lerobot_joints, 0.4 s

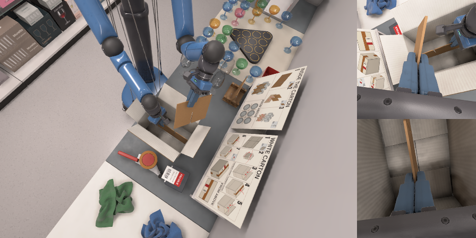R joints -26 35 53 7 -71 157, 620 79 164, 20 23 -95, 74 -68 0, 6. L joints 8 31 109 27 -109 112, 636 198 454, 49 -36 -80, -87 -32 -38, 6. Torso joints 822. Base. Camera 908 56 1105, -30 12 -94, 16 98 7
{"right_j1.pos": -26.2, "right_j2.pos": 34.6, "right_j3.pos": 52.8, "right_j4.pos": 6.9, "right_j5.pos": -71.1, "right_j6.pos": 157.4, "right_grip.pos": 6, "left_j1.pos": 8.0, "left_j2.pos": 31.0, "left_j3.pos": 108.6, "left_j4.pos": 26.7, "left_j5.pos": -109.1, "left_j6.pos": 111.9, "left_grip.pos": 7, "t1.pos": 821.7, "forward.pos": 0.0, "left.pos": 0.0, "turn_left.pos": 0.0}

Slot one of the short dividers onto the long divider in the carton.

{"right_j1.pos": -26.4, "right_j2.pos": 35.1, "right_j3.pos": 48.8, "right_j4.pos": 6.9, "right_j5.pos": -67.3, "right_j6.pos": 157.3, "right_grip.pos": 0, "left_j1.pos": 4.8, "left_j2.pos": 35.7, "left_j3.pos": 100.7, "left_j4.pos": 25.9, "left_j5.pos": -107.8, "left_j6.pos": 113.1, "left_grip.pos": 0, "t1.pos": 821.6, "forward.pos": 0.0, "left.pos": 0.0, "turn_left.pos": 0.0}
